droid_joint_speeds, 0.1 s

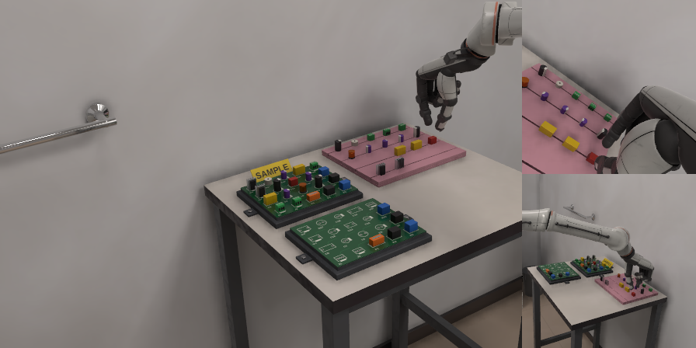R joints 18 40 64 8 47 -43, 837 -178 74, 5 2 -100, 100 3 5, 4, tips 21 48 177, 22 85 179, 9 62 105, -14 57 94, -30 55 85. Torso joints 348. Base. Camera -234 803 654, 81 -39 -44, -46 -88 -8

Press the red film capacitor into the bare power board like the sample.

[-0.01, -0.01, 0.04, 0.02, -0.03, 0.00, 0.97, 0.000, 0.000, 0.000, 0.000, 0.000, 0.000, 0.000, 0.000, 0.000, 0.000, 0.000, 0.000, 0.000, 0.000, 0.000, 0.000, 0.000, 0.000, 0.00]
